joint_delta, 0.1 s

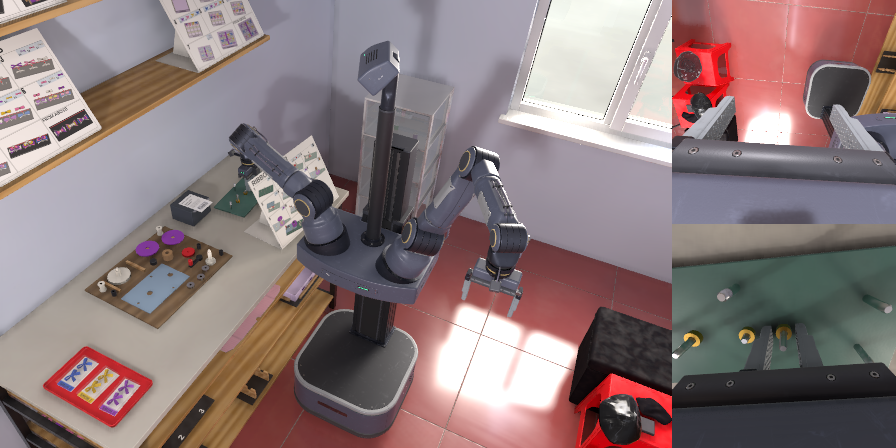R joints 103 51 -35 68 46 57 -60, -211 -663 26, 1 0 -100, -100 -7 0, 26. L joints 28 1 2 79 -18 91 -28, 341 463 408, 0 0 -100, 0 -100 0, 110. Torso joints 536. Base. Camera 1375 497 1441, -70 -32 -64, -45 89 4

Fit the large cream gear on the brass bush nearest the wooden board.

R498486496503493510503500 B500500500
